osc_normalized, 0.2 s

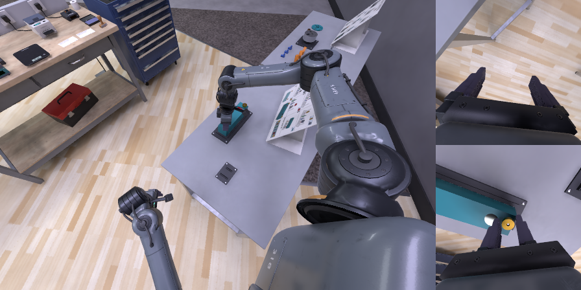R 416 -504 97, 0 0 -100, -43 90 0, 33. L 464 -9 62, -1 -5 -100, -56 83 -3, 94. Base. Camera 193 -55 812, 24 -40 -88, -86 -52 0

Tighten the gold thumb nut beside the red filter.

[0.000, 0.000, 0.000, 0.001, 0.001, 0.697, 0.29, 0.000, 0.000, 0.000, 0.000, 0.000, 0.000, -1.00, 0.000, 0.000, 0.000]
